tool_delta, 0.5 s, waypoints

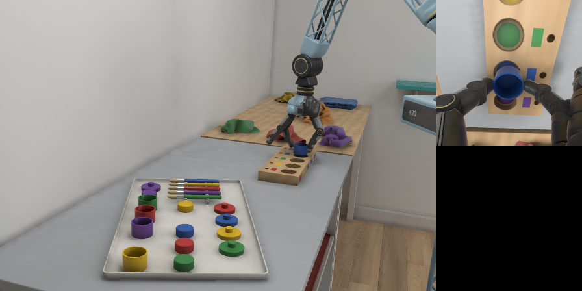R 315 431 1720, 0 100 1, -94 -1 34, 45, tips 0 -37 176, 30 108 170, 0 32 178, -30 108 170. Base. Camera 510, 1 25 97, 100 -4 0

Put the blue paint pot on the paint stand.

R505496510500500500479t500509498i500500500m500488497r500500500 B500500500
